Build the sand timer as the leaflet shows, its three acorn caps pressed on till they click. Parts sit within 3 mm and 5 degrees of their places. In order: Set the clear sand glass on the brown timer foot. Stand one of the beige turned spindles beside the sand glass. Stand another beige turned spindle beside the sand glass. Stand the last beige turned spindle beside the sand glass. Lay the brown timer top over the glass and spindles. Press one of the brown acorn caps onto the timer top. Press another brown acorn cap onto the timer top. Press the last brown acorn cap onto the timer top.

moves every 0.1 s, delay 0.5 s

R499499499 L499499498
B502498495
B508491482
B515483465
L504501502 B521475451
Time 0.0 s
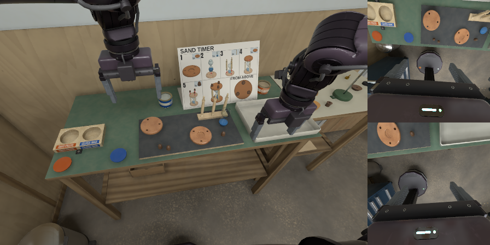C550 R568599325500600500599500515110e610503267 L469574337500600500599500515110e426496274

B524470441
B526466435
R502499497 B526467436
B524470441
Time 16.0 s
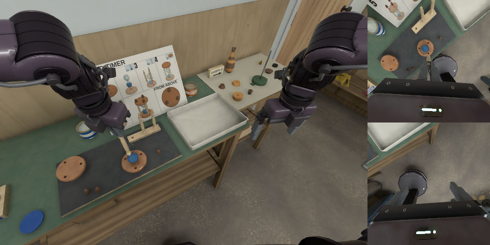C550 R568600325500600500599500515110e610503267 L455604322505599516597500474007e396512266

hold
L500500499
hold
hold
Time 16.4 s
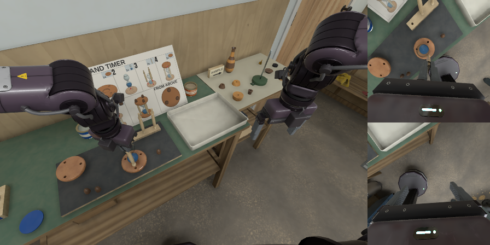C550 R568599325500600500599500515110e610503267 L455616322505599517597500474007e395520271

hold
L499500499
L499502499
L500504499
L500504499
L500504499
L499504499
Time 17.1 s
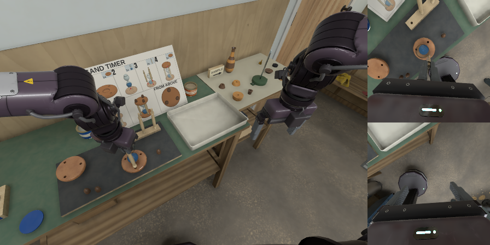C550 R568599325500600500599500515110e610503267 L455618322505598517597500474007e395520271

L499506499
L500505499
L500503499
hold
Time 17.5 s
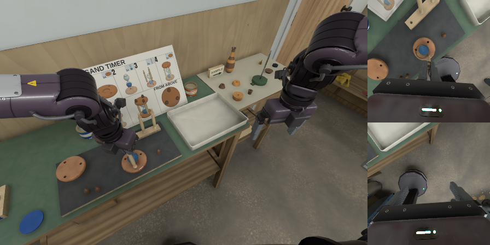C550 R568599325500600500599500515110e610503267 L455620322505599516597500474007e396521272

hold
hold
L499500499
hold
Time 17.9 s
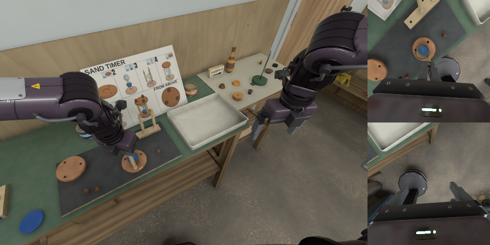C550 R568599325500600500599500515110e610503267 L455621322505598517597500474007e396522273

hold
hold
hold
hold
hold
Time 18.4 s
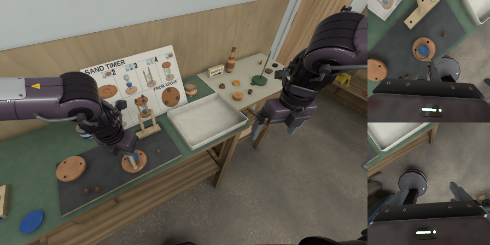C550 R568599325500600500599500515110e610503267 L455621322505598517597500474007e396522272

hold
L499499499500500500515
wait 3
L500499499500500500508
L500492500
L500482501
L500478512501505500500
L501481530501512500500
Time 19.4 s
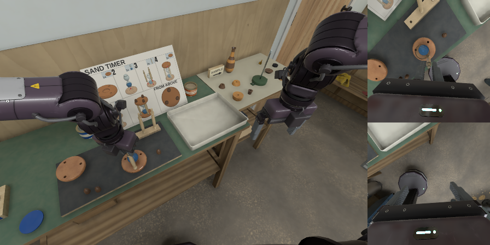C550 R568599325500600500599500515110e610503267 L455621322505599516597500474026e396522272

L502487541500515500500e520494515
L502491545500516500500e524495518
L501494545500516500500e525499519
L501495543500516500500e527502520
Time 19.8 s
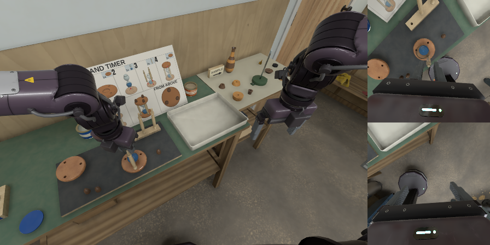C550 R568599325500600500599500515110e610503267 L455615325505598517596500471026e396520271

L501497539501515500500e529503520
L501498535501513500500
L500502528501510500500
L500505522501508500500
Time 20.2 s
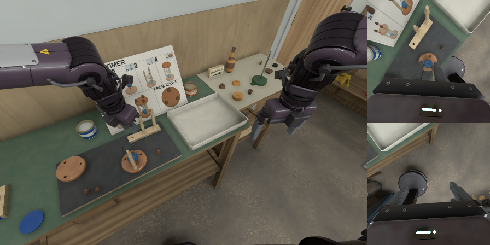C550 R568599325500600500599500515110e610502267 L456610347510599514584499446026e405518278

L499507514501506500500
L499509507
L499508502e504511506
L499504499e502510505
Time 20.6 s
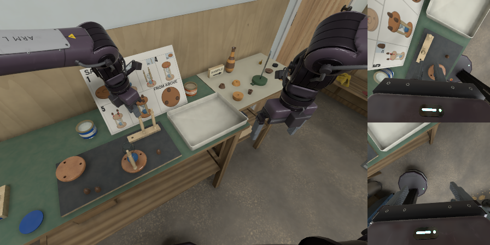C550 R568599325500600500599500515110e610503267 L457610360512598512574500433026e416519285

Le502507503
hold
L499499499500500500500
hold
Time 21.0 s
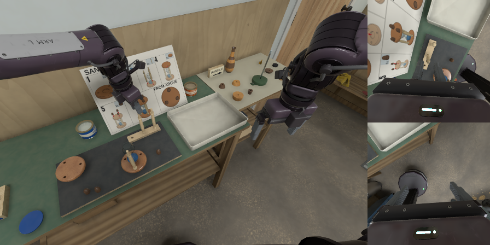C550 R568599324500600500599500515110e610503267 L457614365513598512570500429026e419523288

hold
L499501498
L499508498
L499515498
L499516498
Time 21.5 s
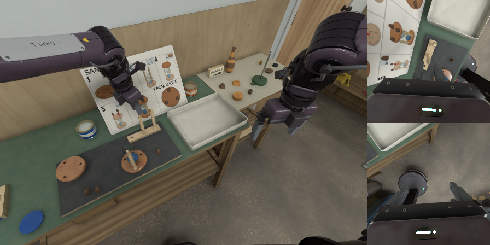C550 R568599324500600500599500515110e610503267 L457614365513598512570500429026e419524289

L499514498
L499508499
hold
hold
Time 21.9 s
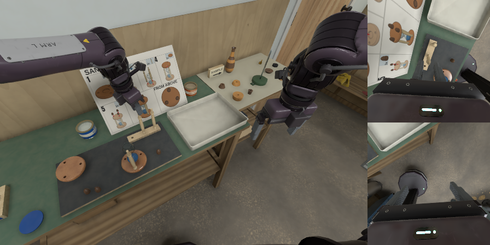C550 R568599325500600500599500515110e610503267 L457618365513598512570500429026e419526289

L499499498500500500474
hold
hold
hold
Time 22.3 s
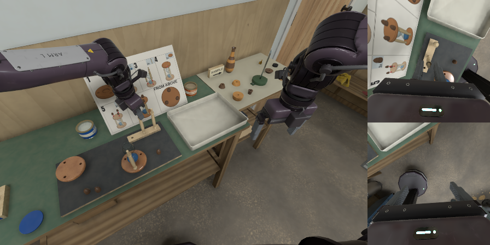C550 R568599324500600500599500515110e610503267 L457622365512598512570500429026e419528290

hold
hold
L499497498
L499488498
L498479495
